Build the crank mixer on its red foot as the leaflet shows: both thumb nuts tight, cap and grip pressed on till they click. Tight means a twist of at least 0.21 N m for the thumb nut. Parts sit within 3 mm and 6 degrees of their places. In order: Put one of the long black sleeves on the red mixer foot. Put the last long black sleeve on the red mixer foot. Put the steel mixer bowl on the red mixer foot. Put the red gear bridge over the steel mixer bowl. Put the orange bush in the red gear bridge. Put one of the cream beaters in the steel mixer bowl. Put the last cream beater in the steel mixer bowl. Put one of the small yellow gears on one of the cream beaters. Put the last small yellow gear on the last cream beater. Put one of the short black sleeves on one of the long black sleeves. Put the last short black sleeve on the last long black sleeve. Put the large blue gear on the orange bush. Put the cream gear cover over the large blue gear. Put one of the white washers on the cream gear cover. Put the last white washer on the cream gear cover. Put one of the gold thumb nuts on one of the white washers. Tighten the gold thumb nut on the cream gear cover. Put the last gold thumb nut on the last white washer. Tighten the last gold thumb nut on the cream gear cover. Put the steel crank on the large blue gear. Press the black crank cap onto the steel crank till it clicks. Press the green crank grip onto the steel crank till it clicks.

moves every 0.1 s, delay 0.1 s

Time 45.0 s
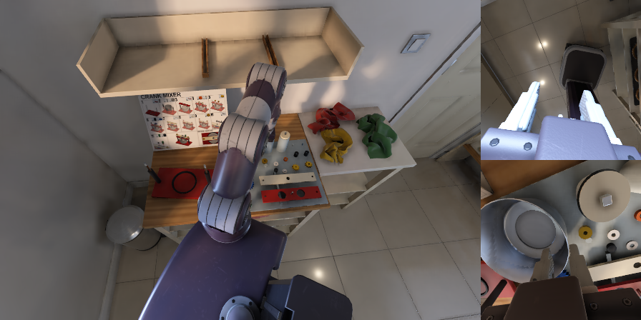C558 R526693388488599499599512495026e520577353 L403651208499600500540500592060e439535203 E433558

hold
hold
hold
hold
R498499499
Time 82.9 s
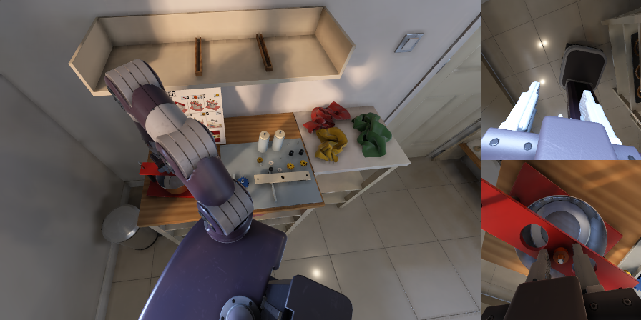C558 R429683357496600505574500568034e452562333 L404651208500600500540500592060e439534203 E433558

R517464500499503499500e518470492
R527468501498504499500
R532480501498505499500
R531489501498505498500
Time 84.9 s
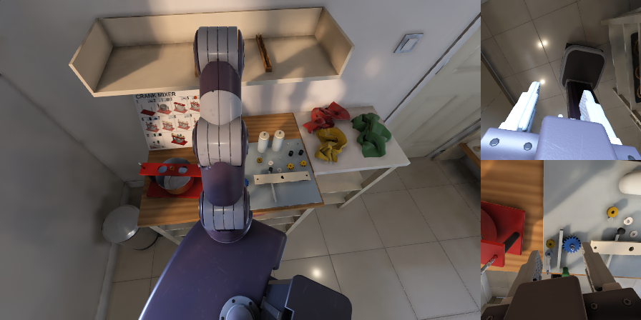C558 R496671375500600500594500535059e496552342 L404652208500600500540500592060e439535203 E433558

R542506529509507501500
R544509535513508502500
R542511537516507503500
R541511537517507503500
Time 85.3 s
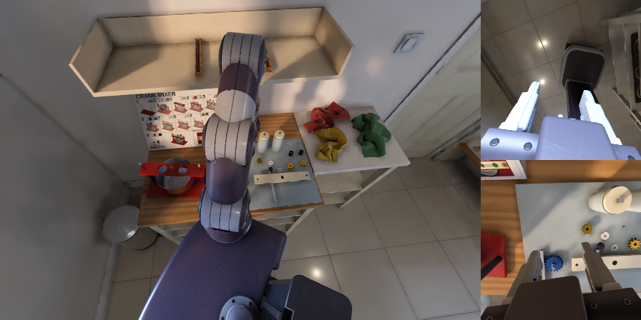C558 R513675389496599517597500525059e507558345 L404652208499600500540500592060e439535203 E433558

R541511537518507503500
R537510534517506503500
R531507528514505502500
R523504522512504502500
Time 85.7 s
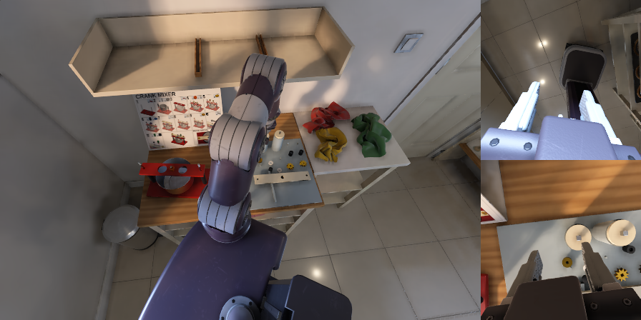C558 R529680403494592538599500516059e517569344 L404652208499600500540500592060e439535203 E433558

R515502515509502502500
R508501508505501501500
R503499503
hold
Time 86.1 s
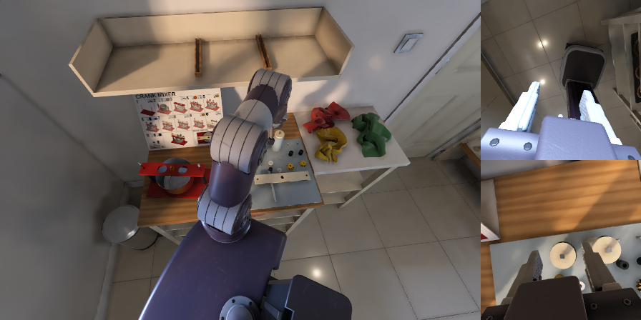C558 R534681408493589546599501514059e520574343 L404652208499600500540500592060e439535203 E433558

hold
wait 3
R498500499
hold
hold
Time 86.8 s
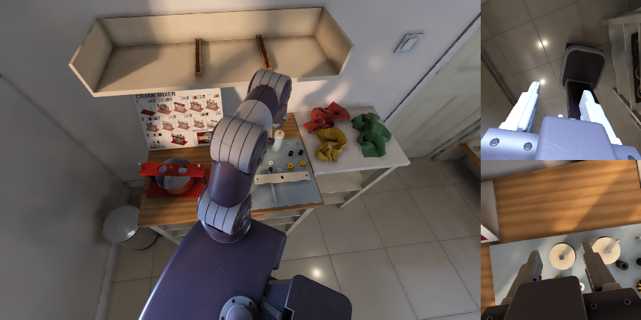C558 R533681408493589546599500514059e519575343 L404652208499600500540500592060e439535203 E433558

hold
R499499499
hold
R499501499500498500500
R499503499500495500500
R499505499500492500500
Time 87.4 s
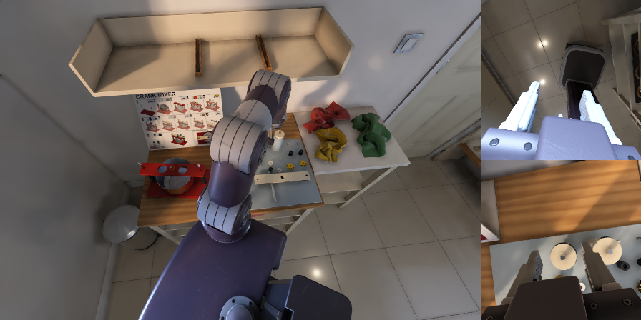C558 R533682408492589546599501516059e520576343 L404652208499600500540500592060e439535203 E433558

R499506499500490500500
R499506499500491500500
R499506499501494500500
R499511499501497500500
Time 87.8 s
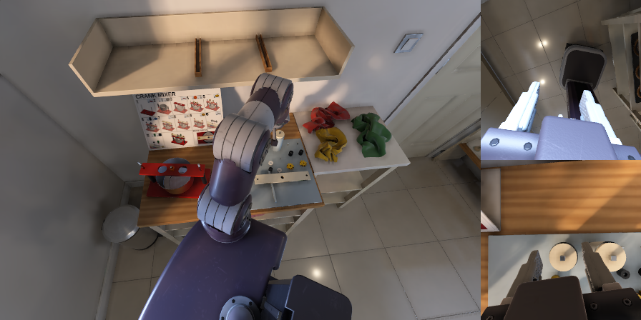C558 R533685408486589544596501528059e522579344 L404652208499600500540500592060e439535203 E433558

R499515499
R500514499
R500510499500500500500
hold
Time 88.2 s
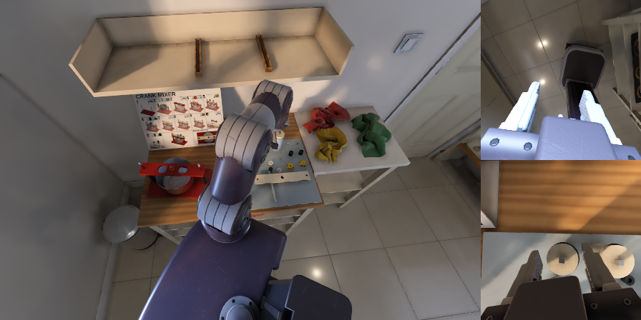C558 R533691408485588544595501530059e523584345 L404652208499600500540500592060e439535203 E433558

hold
hold
R499499499500500500460
R499499499500500500460
